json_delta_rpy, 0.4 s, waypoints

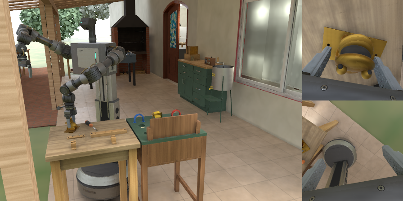R 500 -332 404, 0 0 -100, 0 -100 0, 110. L 471 46 45, 0 0 -100, -96 -27 0, 80. Base. Camera 1910 1307 747, -89 -37 -28, -38 92 -1

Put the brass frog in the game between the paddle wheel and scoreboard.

{"right": {"position": {"x": -0.1, "y": 0.1, "z": 0.0}}, "left": {"position": {"x": 0.0, "y": -0.5, "z": 0.8}, "rotation": {"roll": 0.0, "pitch": 0.2, "yaw": 0.0}, "grip": 0.42}}
